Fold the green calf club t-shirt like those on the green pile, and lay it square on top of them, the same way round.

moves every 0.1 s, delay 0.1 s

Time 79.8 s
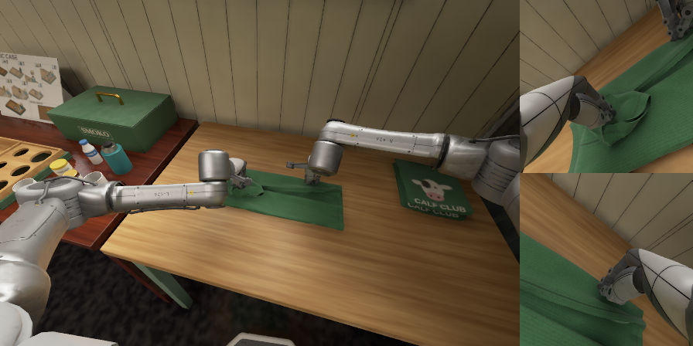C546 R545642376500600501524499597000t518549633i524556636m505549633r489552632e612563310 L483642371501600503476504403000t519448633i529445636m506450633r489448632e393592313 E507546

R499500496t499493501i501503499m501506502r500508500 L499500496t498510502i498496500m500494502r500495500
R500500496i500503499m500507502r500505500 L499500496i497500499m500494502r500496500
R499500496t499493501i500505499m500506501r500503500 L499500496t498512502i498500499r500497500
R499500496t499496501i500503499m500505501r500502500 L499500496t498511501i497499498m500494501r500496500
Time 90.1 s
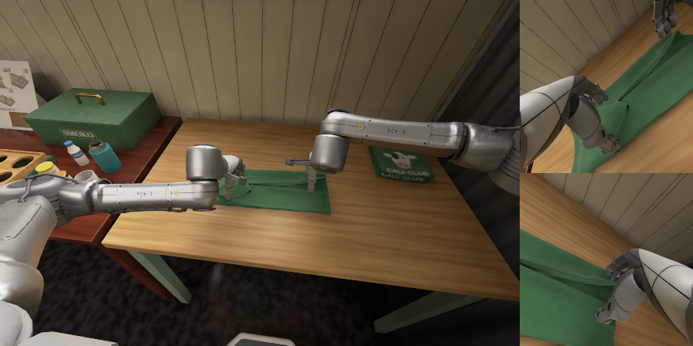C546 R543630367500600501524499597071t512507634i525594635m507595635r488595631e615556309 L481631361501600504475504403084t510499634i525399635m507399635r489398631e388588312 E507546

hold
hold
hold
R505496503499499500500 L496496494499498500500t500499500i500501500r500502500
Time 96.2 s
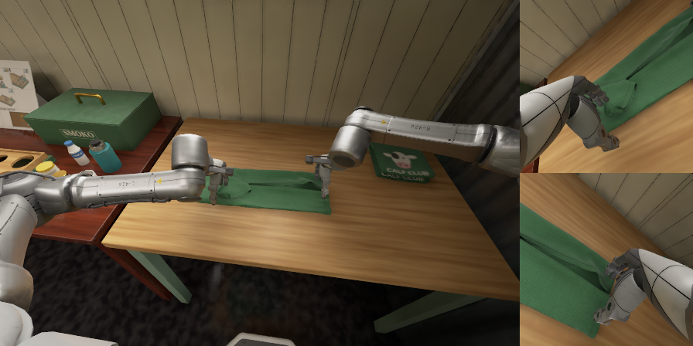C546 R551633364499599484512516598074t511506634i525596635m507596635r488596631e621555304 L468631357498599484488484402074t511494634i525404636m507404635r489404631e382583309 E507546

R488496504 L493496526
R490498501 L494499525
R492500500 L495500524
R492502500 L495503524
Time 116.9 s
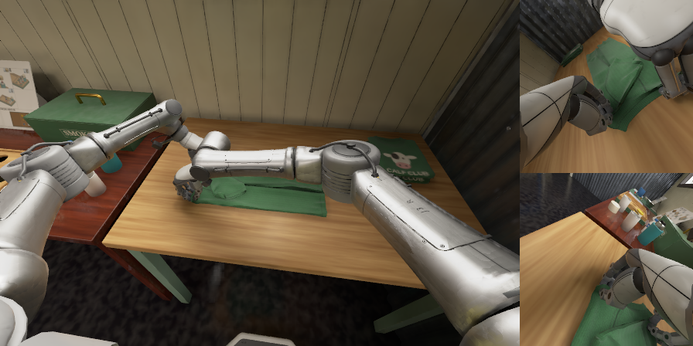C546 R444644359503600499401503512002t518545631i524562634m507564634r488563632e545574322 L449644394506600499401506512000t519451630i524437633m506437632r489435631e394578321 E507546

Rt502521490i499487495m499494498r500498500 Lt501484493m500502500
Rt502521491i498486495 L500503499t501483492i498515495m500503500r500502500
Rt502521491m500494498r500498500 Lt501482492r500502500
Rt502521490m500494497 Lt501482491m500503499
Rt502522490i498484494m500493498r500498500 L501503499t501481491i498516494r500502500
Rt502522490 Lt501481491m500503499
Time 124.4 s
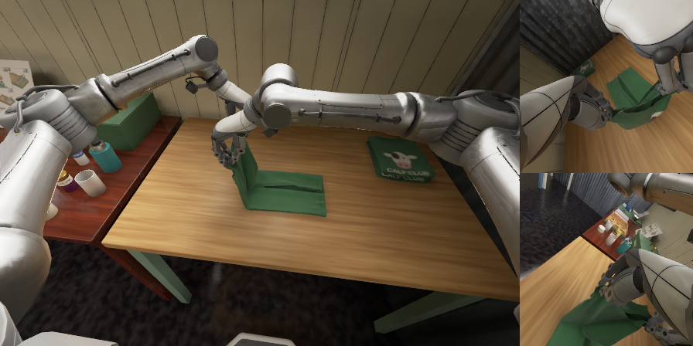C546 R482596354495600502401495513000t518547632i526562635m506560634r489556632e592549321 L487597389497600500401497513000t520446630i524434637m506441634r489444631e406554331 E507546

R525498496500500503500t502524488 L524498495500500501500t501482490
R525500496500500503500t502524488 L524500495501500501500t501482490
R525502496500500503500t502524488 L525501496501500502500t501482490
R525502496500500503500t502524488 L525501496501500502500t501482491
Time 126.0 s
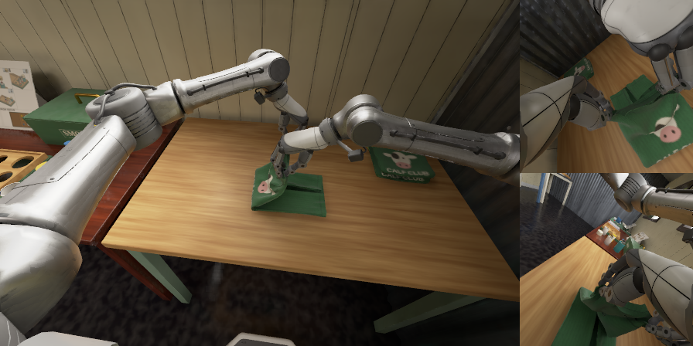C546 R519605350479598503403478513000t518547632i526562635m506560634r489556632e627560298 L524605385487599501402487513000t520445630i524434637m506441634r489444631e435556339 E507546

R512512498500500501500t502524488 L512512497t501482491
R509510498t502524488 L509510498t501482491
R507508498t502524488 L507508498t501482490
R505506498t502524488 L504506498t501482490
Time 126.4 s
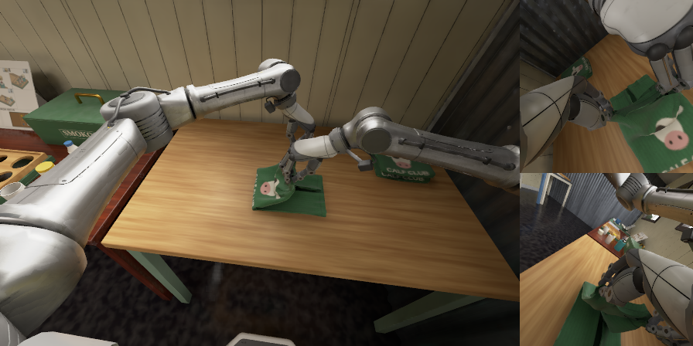C546 R525610349477597503404476512000t518548632i526562635m506560634r489556632e630563294 L529610384486599501402486513000t520445630i524434637m506441634r489444631e440558339 E507546

R502503499501500501500t502524488 L502503498t501482490
R500501499t502524488 Lt501482491
R499499499500500500500t502524488 L499499499500500501500t501482491
Rt502524488 Lt501482491
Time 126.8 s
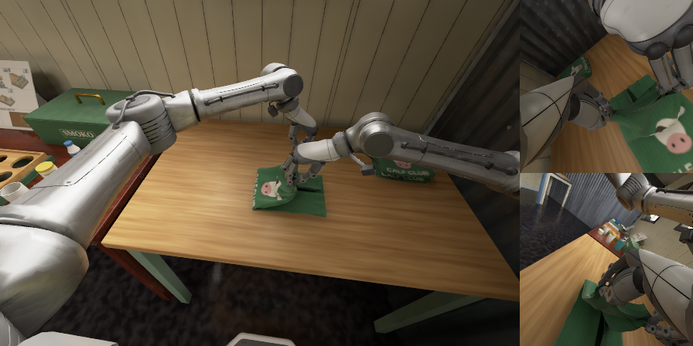C546 R526612349476597504404475512000t518548632i526562636m506560634r489556632e631564292 L531612384486599501402486513000t520445630i524434637m506441634r489444631e442559339 E507546

Rt502524488 Lt501482490
Rt502524488 Lt501482490
Rt502524488 Lt501482490
Rt502524488 Lt501482491
R497499499t502524488 Lt501482491
Rt502524488 L498499498t501482491
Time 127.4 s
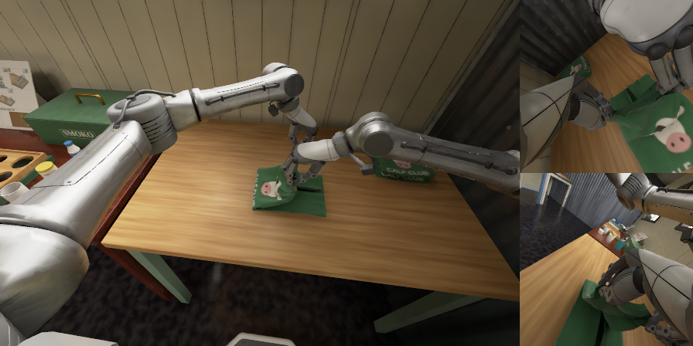C546 R526612349476597503404476512000t518548632i526562635m506560634r489556632e631564293 L531612384485599501402485513000t520445630i524434637m506441634r489444631e442559339 E507546

Rt502524488 Lt501482490
Rt502524488 Lt501482490
Rt502524488 Lt501482490
Rt502524488 Lt501482491
Rt502524488 Lt501482491
R501500499t502524488 L501498499t501482491
R503500498t502524488 L503499499t501482490
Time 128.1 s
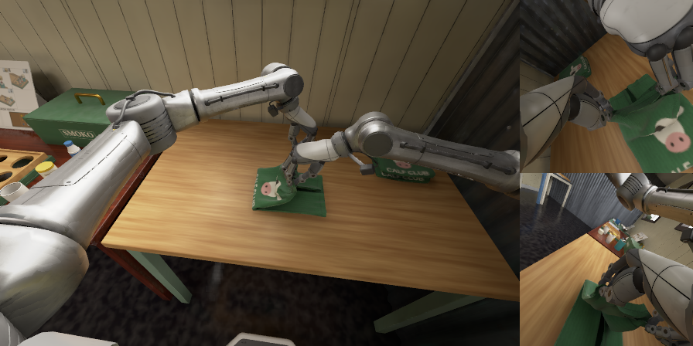C546 R526612349476597503404476512000t518548632i526562635m506560634r489556632e631564293 L531612384485599501402485513000t520445630i524434637m506441634r489444631e442559339 E507546

R505499498500500501500t502524488 L505499498501500500500t501482490
R507499498t502524488 L507500498t501482490
R510501498500499501500t502524488e505500494 L509500498501500501500t501482491
R512502497500499502500t502524488e507499492 L510501498t501482491
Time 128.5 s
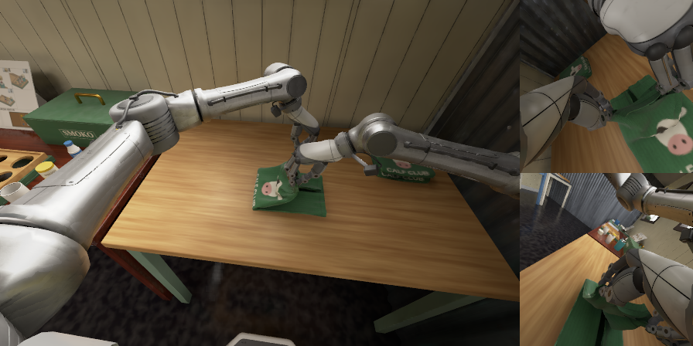C546 R528612349475597504404475512000t518548632i526562636m506560634r489556632e632564291 L533612384485599502402485513000t520445630i524434637m506441634r489444631e444559339 E507546

R514504497500500502500t502524488e508502490 L512502497t501482491
R515505497500500502500t502524488 L514504497501500501500t501482490
R515505498500500502500t502524488 L514505497t501482490
R514506498500500502500t502524488 L513506498501500502500t501482490
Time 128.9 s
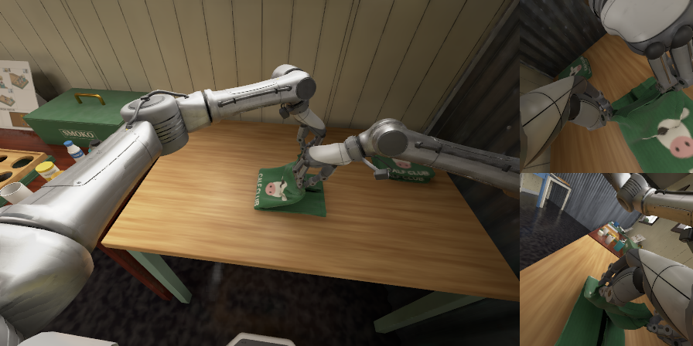C546 R534614348472596504405471512000t518548632i526562636m506560634r489556632e636565286 L539614383484599502402483513000t520445630i524434637m506441634r489444631e451559339 E507546

R513509498500500502500t502524488 L512507498t501482491
R512510498500500502500t502524488 L512508498500500501500t501482491
R510511498501500502500t502524488 L510510497500500501500t501482491
R508510498501500502500t502524488 L508510497t501482490
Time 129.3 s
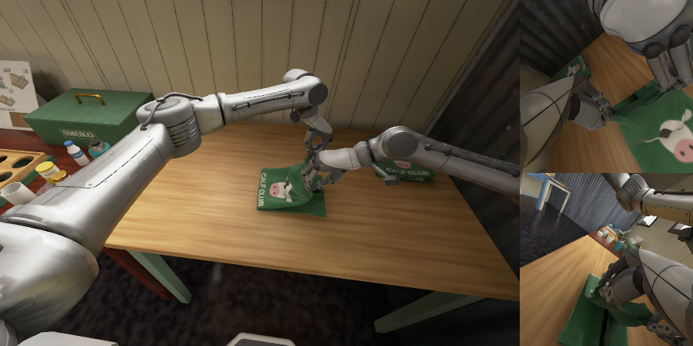C546 R539617348469595503406469512000t518548632i526562636m506560634r489556632e638567282 L544617383482598503403482512000t520445630i524434637m506441634r489444631e456560338 E507546

R507509498t502524488 L506510498501500501500t501482490
R505508498500500501500t502524488 L505508498t501482490
R503507499t502524488 L504506498t501482491
R502505499t502524488 L502504499t501482491
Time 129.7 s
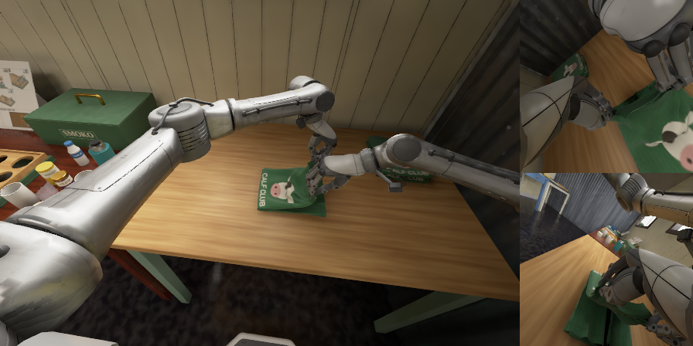C546 R543622348466594504407466512000t518548632i526562636m506560634r489556632e639571279 L547622383480598503403480512000t520445630i524434637m506441634r489444631e461563337 E507546

Rt502524488 L500502499t501482491
Rt502524488 Lt501482490
Rt502524488 Lt501482490
Rt502524488 Lt501482490
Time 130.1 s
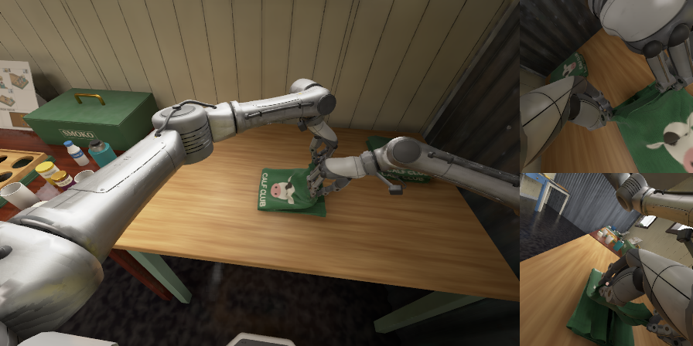C546 R543623348466594504407466512000t518548632i526562636m506560634r489556632e639571279 L548623383480598503403480512000t520445630i524434637m506441634r489444631e462563337 E507546

Rt502524488 L499499499500500501500t501482491
Rt502524488 Lt501482491
Rt502524488 Lt501482491
Rt502524488 L499498498t501482490
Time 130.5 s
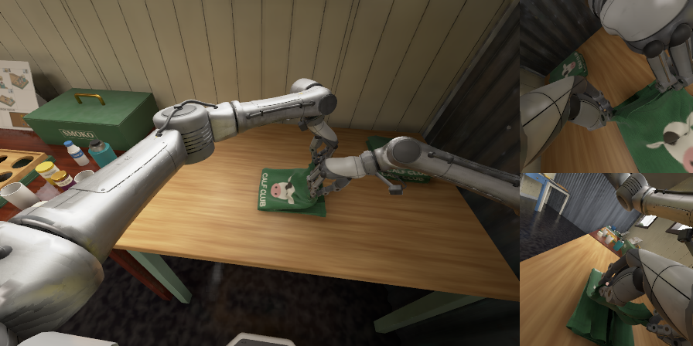C546 R543623348466594504407466512000t518548632i526562636m506560634r489556632e639571279 L548623383479598503403479512000t520445630i524434637m506440634r489444631e462563337 E507546

Rt502524488 Lt501482490
Rt502524488 Lt501482490
Rt502524488 Lt501482491
Rt502524488 Lt501482491
Rt502524488 Lt501482491
Rt502524488 Lt501482490
Rt502524488 Lt501482490
Rt502524488 Lt501482490
Rt502524488 Lt501482491
Rt502524488 Lt501482491
R499500499t502524488 L499500499t501482491
R500502499t502524488 L500502499t501482490
R501504498500500501500t502524488 L501504498t501482490
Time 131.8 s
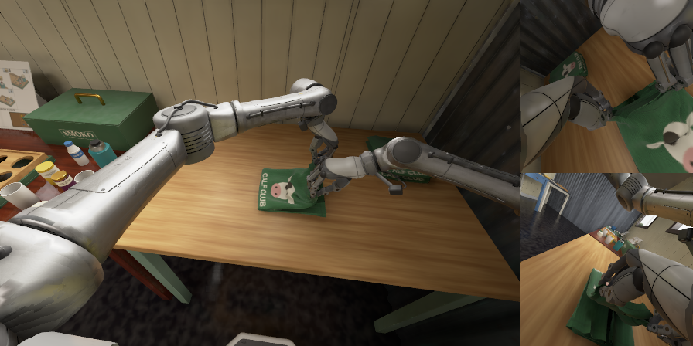C546 R544623348466594504407466512000t518548632i526562636m506560634r489556632e639571279 L548623383479598503403479512000t520445630i524434637m506440634r489444631e463563337 E507546

R502506498t502524488i496482492 L502506498500499501500t501482490
R503509498t502524488 L502509498t501482491
R503511498500500501500t502524488 L503511498500500501500t501482491
R503513498t502524488 L503513498500500501500t501482491
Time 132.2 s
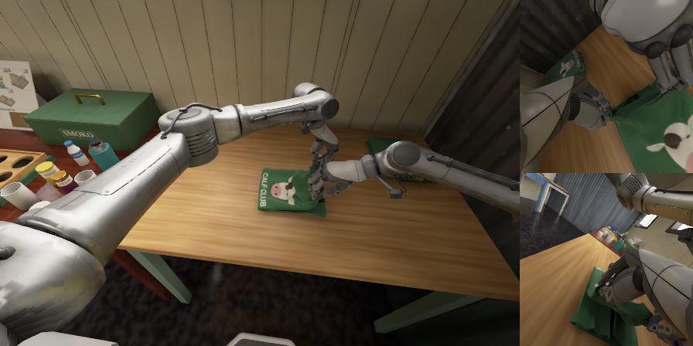C546 R545627347465594504407465512000t518548632i526562635m506560634r489556632e639573278 L549626382478598503403478512000t520445630i524434637m506441634r489444631e465564336 E507546

R503514498501500501500t502524488 L503514498t501482490e514504496
R503514498t502524488 L502514499501500501500t501482490
R502514498t502524488 L501514498t501482490
R501514498500500501500t502524488e497507501 L501513498t501482491
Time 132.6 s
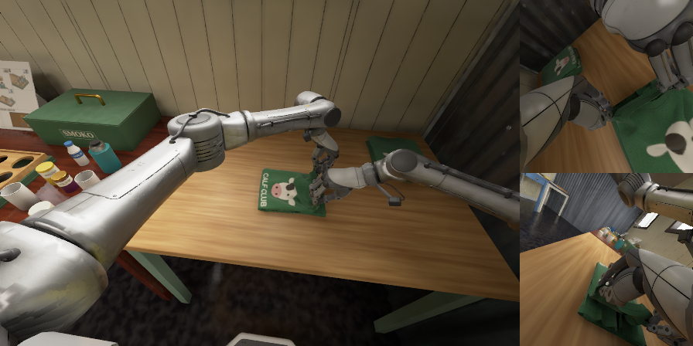C546 R546633347464593505408463511000t518548632i526562635m506560634r489556632e639578276 L551633382476597503404476512000t520445630i524434637m506441634r489444631e468566335 E507546

R500512499t502524488e497507501 L500512499500500501500t501482491
R500509499t502524488 L500509499t501482491
R500506498t502524488 L500506498t501482490
R500504499t502524488 L499503498t501482490
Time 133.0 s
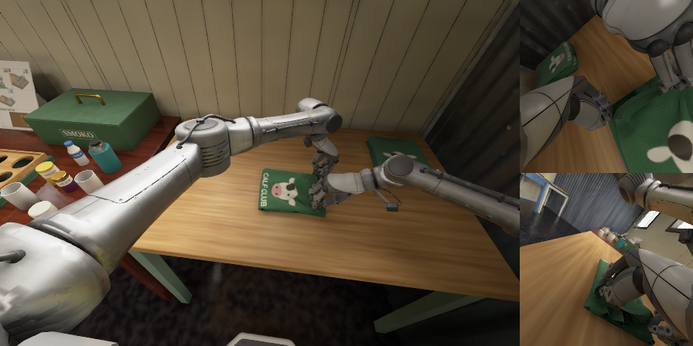C546 R547637347463593505408462511000t518548632i526562635m506560634r489556632e639580276 L551637382475597503404475512000t520445630i524434637m506440634r489444631e471569333 E507546

Rt502524488 Lt501482490
Rt502524488 Lt501482491
Rt502524488 Lt501482491
Rt502524488 Lt501482491
Rt502522490i496483493 Lt501484492i498523491
R499499499t501511495i497489496m500496499r500503500 Lt499495497i499516494m501503498r499498500
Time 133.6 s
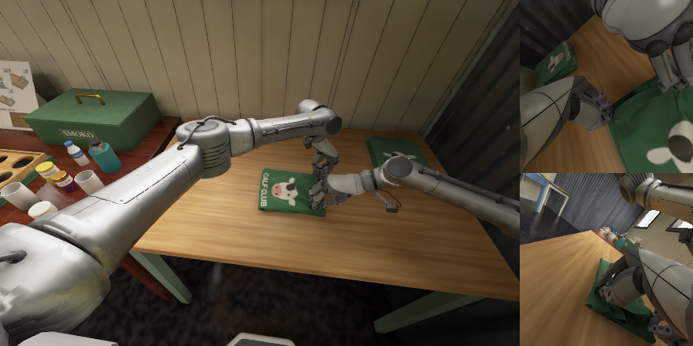C546 R547638347463593505408463511000t518548632i526562635m506560634r489556632e638581276 L551638382476597503404475512000t520445630i524434637m506440634r489444631e472569333 E507546

R500499499t499496501i498498499m501502501r500507500 L499498499t498510502i499507497m501499500r500494500
Rt498489502i499502500m501505501r500508499 Lt497517504i498500499m501495501r500492500
R500498499i500501500m501504501 L500498498t497517504i499502498m500496501
Rt498488501i500506500m500506500r500506500 L500498498t497516503i500496500m500494501r500494500
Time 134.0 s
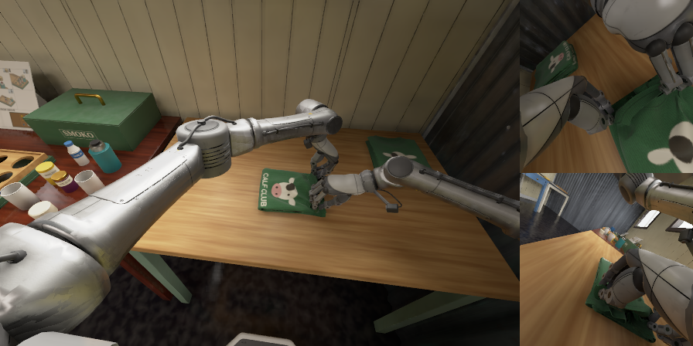C546 R547638347463593505408463511006t517541634i525563635m507563635r488563631e639581275 L552638382476597503404475512003t517457633i525437635m507438635r489438631e472569333 E507546

R500498499t499496501i500503500m500502500r500503500 Lt499506501i500497500m500498500r500497500
Rt499496500i500506500m500504500r500505500 L499498498t499504500i500494500m500495500r500495500
R500498499t500499500m500502500r500502500 L500498498t500500499i500498500m500498500r500498500
R500498499t499496500i500507500m500505500r500505500 Lt500503499i500495500m500495500r500495500
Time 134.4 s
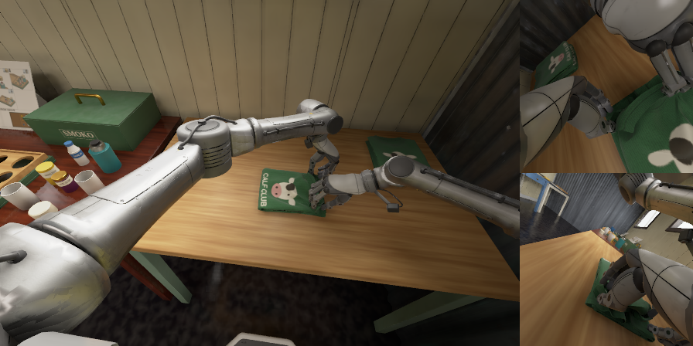C546 R548638347463593505408463511018t516533635i525568635m507567635r488568631e639580275 L552638382476597503404475512018t516467634i525433635m506433635r489432631e472569333 E507546

R500498499t500499500i500503500m500502500r500502500 L500497498t500502500i500498500m500498500r500498500
R500498499t499496500i500503500m500504500r500504500 L500497499t499505500i500495500m500495500r500495500
R500496499t500498500i500499500 L500496499t499503500i500497500m500497500r500497500
R500494499500500497500t499495500i500503500m500505500r500505500 L499495498500500498500t499505500i500495500m500495500r500494500
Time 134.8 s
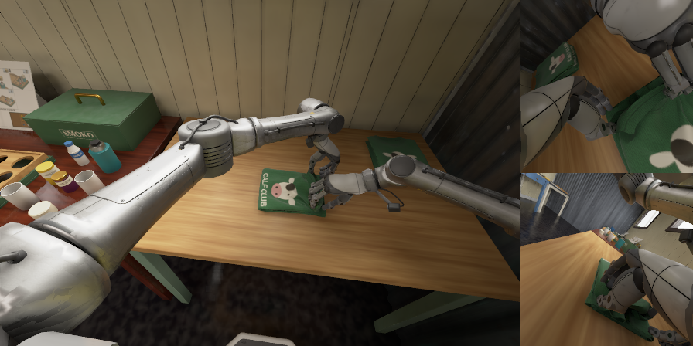C546 R548637347463593505408463511026t515530634i525573635m507571635r488572631e639580275 L553637382475597503404475512026t515470634i525429635m507428635r489428631e473569333 E507546

R499492499499500494500t500498500i500501500m500502500r500502500 L499492498500500496500t500502500i500498500m500498500r500498500
R498490499499500492500t499495500i500504500m500504500r500504500 L498490499500500495500t499505500i500495500m500496500r500496500
R498488499499500491500t500498500i500501500m500501500r500501500 L498488499499500494500t500503500i500498500m500498500r500498500
R498487499499500490500t499495500i500504500m500504500r500504500 L498486499499500494500t499505500i500496500m500495500r500496500
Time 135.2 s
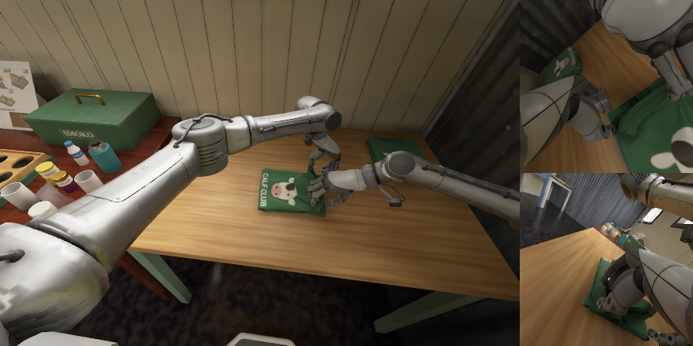C546 R549634346471596504405470512033t514526634i525576635m507576635r488576631e639576277 L553634382480598503403480512034t514474634i525424635m507424635r489423631e470568334 E507546

R497486499499500490500t500499500i500501500m500502500r500501500 L497486498499500494500t500502500i500498500m500498500r500498500
R495485499499500491500t499496500i500504500m500504500r500504500 L496485498500500495500t499503500i500497500m500497500r500497500
R494484500499500492500t500499500i500501500m500501500r500501500 L494485499500500495500i500498500m500498500
R493483500499500492500t500497500i500503500m500503500r500503500e494483514 L493483500499500495500t500503500i500498500m500498500r500498500
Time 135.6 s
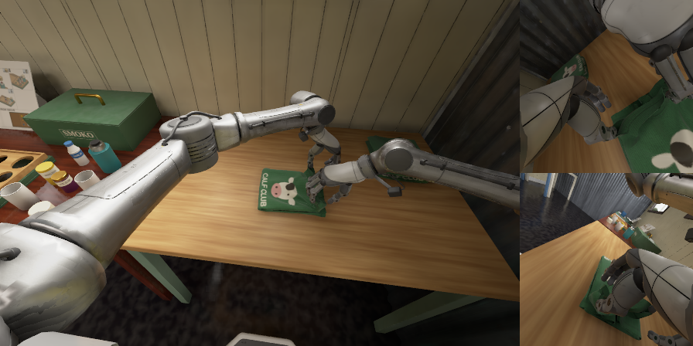C546 R548629346483599502402483512040t514523634i525579635m507579635r488580631e639569281 L553629382488599502401488512041t514478634i525421635m507420635r489420631e464568335 E507546

R494485500499500493500i500502500 L494486499499500495500
R496491499 L497491499r500499500
hold
hold
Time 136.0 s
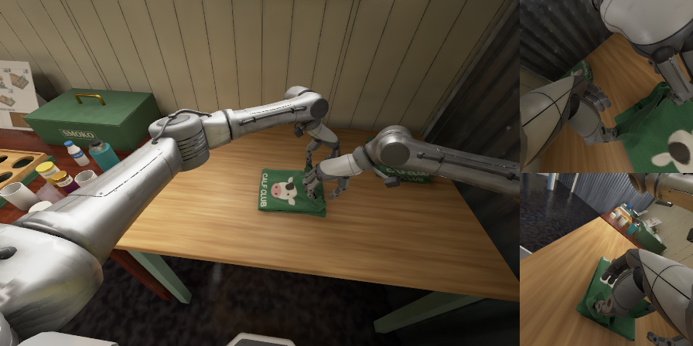C546 R547625347491600501401491512044t514521634i525581635m507581635r488582631e638563285 L552625382493600501401493512045t514480634i525419635m507419635r489418631e459568336 E507546

L499499499
hold
hold
L497499499
